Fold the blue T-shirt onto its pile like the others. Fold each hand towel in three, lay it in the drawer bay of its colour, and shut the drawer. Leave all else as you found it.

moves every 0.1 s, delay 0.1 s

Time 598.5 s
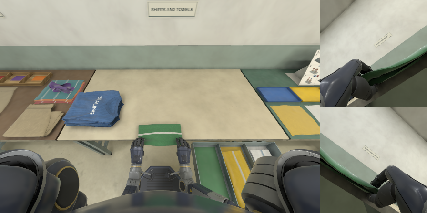C555 R528678307497546589498411546009t514530625i522553626m504555626r487549623l472548610e576624220 L469678308504547588498588453007t517461622i521439625m504440625r487444622l472443609e459619204 E500554

Rt503524492i499488495 Li500512496m501506498l500501500
R501500502498500500500m501492497 L499498501498500500500
R501495505496500500500i499487495 L499492503497500500500
R502488508493500500500 L499484506495500500500r500502500
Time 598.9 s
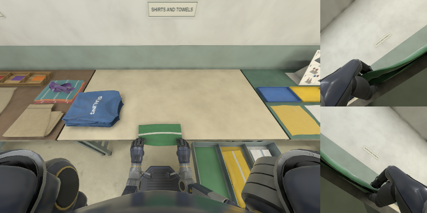C555 R528677308496546589498411546006t514532625i521551626m504554626r487548623l472548610e577624220 L469678308504548588498588452006t517461623i522440625m504441625r487445622l472444609e459619203 E500554

R503480511491499499500t503524492 L499477509493500500500
R502475512491499499500m500492496e510486482 L498473511492500500500
R501473512491500500500e505488482 L499473511491500501500
R501473513491500500500e501490483 L499473512491500501500t500487495
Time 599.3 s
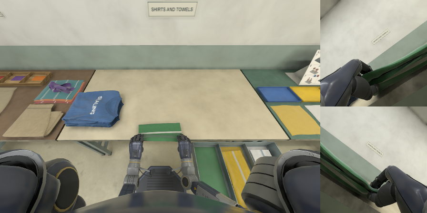C555 R528670312496557582497418557006t515532625i522551626m504553626r487548622l472548610e581619214 L469669311504557582497582443006t517461623i522440625m505442625r487446622l472444609e460613197 E500554

R500473514490500499500m501492497 L498473513491500500500
R500473515490500499500 L498474514491500500500
R500473514491500499500 L499474514491500501500
R500473514491500499500t502525492 L499474514491500501500
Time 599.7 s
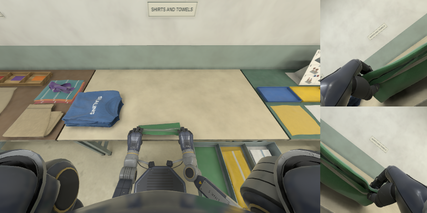C555 R528659317496569572496428569005t515531625i522551626m504552626r487548622l472548610e579616207 L468658317504568573497573432005t517462623i522440625m505442625r487447622l472444609e460610193 E500554

R501474514492500500500i498488495 L499474514492500500500
R501473514494500500500 L499474513493500500500
R500473513495501499500i498488495e489508506 L500475512494500500500
R499473510494500499500 L499475510494500501500
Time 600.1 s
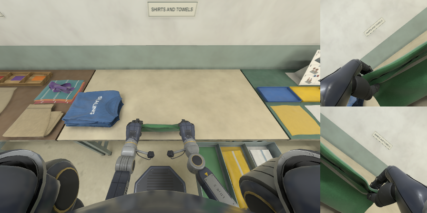C555 R529648323497577563496437577005t515531625i521550626m504552626r487547622l472548610e567617201 L469647322503577564496564423006t517462623i522440625m505442625r487447622l472444609e459611194 E500554

R500474505494500500500 L499474505495500501500
R500476502495500500500 L500474502496500500500
R499481500 L500479501497500500500
R499486500498500500500 L499486500498500500500
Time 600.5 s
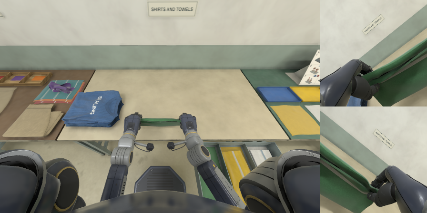C555 R528637325497582557496443582005t514532625i520552626m504552626r487547622l472548610e570620208 L468636325503582557496557418006t517462623i522440625m505442625r487447622l472444609e459614197 E500554

L499493500
hold
R500500499
hold
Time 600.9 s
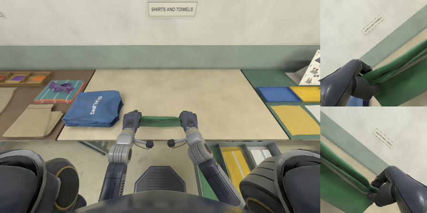C555 R528633326497583555496445583005t514532625i520552626m504552626r487547622l472548610e570622210 L468633325502583556496556417006t517462623i522440625m505442625r487447622l472444609e460615198 E500554

hold
hold
hold
hold
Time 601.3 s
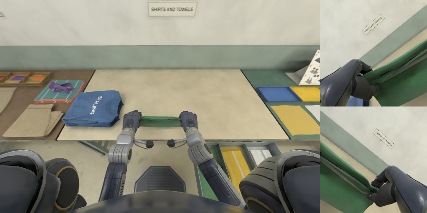C555 R528633325497583555496445583005t514532625i520552626m504552626r487547622l472548610e570621210 L468633325503583556496556417006t517462623i522440625m505442625r487447622l472444609e460615198 E500554

hold
hold
hold
hold
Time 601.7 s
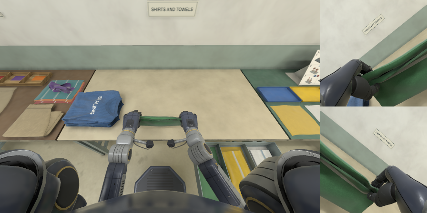C555 R528633325497583555496445583005t514532625i520552626m504552626r487547622l472548610e570621210 L468633325503583556496556417006t517462623i522440625m505442625r487447622l472444609e460615198 E500554

hold
hold
hold
hold
